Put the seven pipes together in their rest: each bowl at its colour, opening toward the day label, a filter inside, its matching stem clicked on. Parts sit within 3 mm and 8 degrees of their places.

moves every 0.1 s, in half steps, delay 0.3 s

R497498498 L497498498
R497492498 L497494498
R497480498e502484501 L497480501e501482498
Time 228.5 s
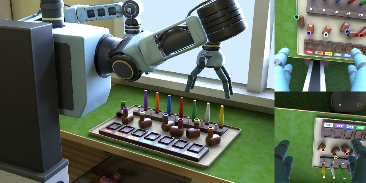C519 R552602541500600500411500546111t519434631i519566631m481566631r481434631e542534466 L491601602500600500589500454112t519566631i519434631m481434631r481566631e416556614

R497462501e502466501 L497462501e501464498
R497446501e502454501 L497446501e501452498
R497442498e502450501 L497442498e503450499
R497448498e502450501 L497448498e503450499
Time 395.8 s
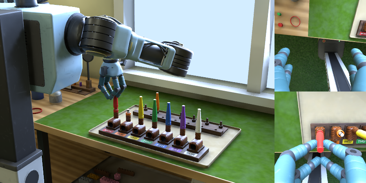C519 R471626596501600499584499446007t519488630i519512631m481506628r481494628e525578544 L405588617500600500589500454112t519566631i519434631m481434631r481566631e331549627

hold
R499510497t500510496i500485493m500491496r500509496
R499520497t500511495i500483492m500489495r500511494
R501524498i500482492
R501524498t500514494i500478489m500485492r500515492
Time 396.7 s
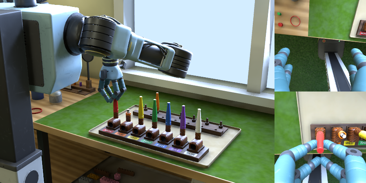C519 R471629596502600501584499446006t519489629i519511630m481506628r481495628e525579543 L405588616500600500589500454112t519566631i519434631m481434631r481566631e332548627

R501508496t500523487i500464476m500472479r500529478
R501500496r500528479
R502494497
R501490496
R499490497
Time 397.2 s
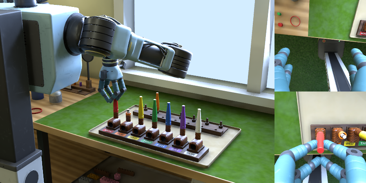C519 R471629596502600501584499446005t519490629i519511629m481505628r481495628e525580543 L405588616500600500589500454112t519566631i519434631m481434631r481566631e332549627

R499490497t500519491i500470483m500478486r500522486
Rt500513495i500478490m500486493r500514492
Rt500510496i500482492m500490495r500510494
hold
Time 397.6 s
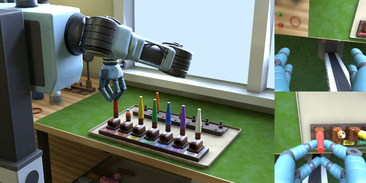C519 R471628596501600500584499446005t519490629i519511630m481505628r481495628e525579543 L406588617500600500589500454112t519566631i519434631m481434631r481566631e332549627

hold
hold
R499502497t500510497i500484493m500491496r500509496
R499506497t500507498i500487495m500495498r500506498
R499506497t500506498i500490496m500497499r500503499
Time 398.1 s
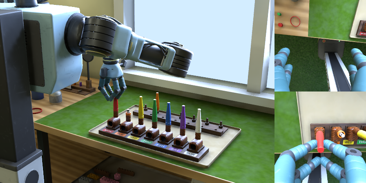C519 R471627596501600499584499446006t519489630i519512630m481506628r481495628e525579543 L405588617500600500589500454112t519566631i519434631m481434631r481566631e331549627

R499504497t500505499i500492497m500499500r500502500
Rt500504499i500493498m500501500r500501500
Rt500503499i500494498r500500499
Rm500501500r500499500
